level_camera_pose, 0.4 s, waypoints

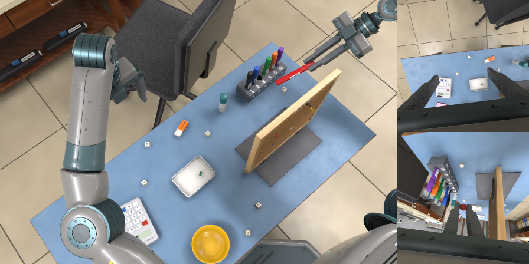R 334 974 648, -71 65 -26, 40 6 -92, 17. L -205 866 432, 0 100 0, 74 0 67, 128. Camera 1164, -1 92 40, 100 1 0
R584743412429565474540506408017 L449716358500600500574500567128

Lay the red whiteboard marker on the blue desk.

R588774411412536471532501405013
